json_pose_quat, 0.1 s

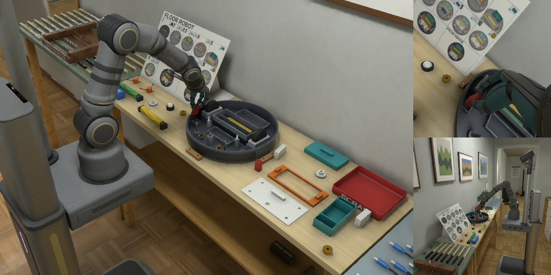R 484 79 99, -15 17 -97, 99 12 -13, 15, tips 13 25 104, 18 53 105, 3 52 105. Base. Camera -352 -958 922, 53 61 -59, 76 -65 1
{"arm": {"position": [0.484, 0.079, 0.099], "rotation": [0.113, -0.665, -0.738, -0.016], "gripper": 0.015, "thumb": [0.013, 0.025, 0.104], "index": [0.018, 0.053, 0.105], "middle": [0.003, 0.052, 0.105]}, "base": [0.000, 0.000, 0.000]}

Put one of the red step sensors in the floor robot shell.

{"arm": {"position": [0.484, 0.073, 0.080], "rotation": [0.115, -0.674, -0.730, -0.012], "gripper": 0.001, "thumb": [0.014, 0.035, 0.101], "index": [0.018, 0.048, 0.103], "middle": [0.004, 0.048, 0.104]}}
